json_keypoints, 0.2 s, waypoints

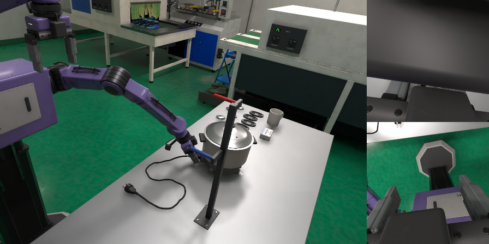R 355 53 559, 0 0 -100, 0 -100 0, 94. L 617 527 36, 43 30 -85, 56 -83 0, 46. Camera 985 -357 809, -39 76 -52, 86 51 9
{"right": {"points": [355.4, 53.0, 678.6, 355.3, 110.2, 558.7, 355.3, -3.8, 558.6]}, "left": {"points": [565.1, 491.7, 137.6, 635.8, 500.1, 35.6, 598.7, 554.6, 35.6]}}

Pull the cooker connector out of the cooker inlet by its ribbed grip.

{"right": {"points": [354.8, 52.6, 678.8, 354.8, 109.8, 558.9, 354.7, -4.2, 558.7]}, "left": {"points": [564.8, 491.4, 137.2, 633.4, 504.2, 35.7, 601.9, 550.5, 35.7]}}
